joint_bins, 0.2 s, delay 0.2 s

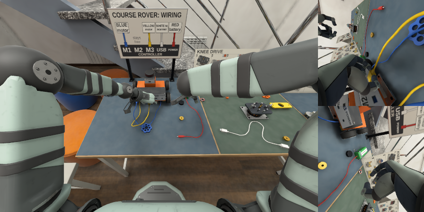R joints 155 1 34 113 53 -9 -8, 507 -178 173, 0 -48 -88, 100 -1 1, 11, tips 14 23 91, 14 56 92, 5 36 62, -9 34 55. L joints 136 4 10 99 -25 -8 -87, 564 56 74, 47 2 -88, -1 100 2, 6, tips 15 -26 90, 16 -51 91, 5 -38 53, -9 -36 47. Torso joints 675. Base. Head 0 49. Camera 133 0 546, 66 0 -75, 0 -100 0

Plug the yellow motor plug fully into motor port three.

128 128 128 128 128 128 128 34 128 128 128 128 128 128 128 128 128 128 128 128 128 129 128 128 127 128 128 0 128 128 128 128 128 128 128 128 128 128 128 128 128 128 128 128 128 128
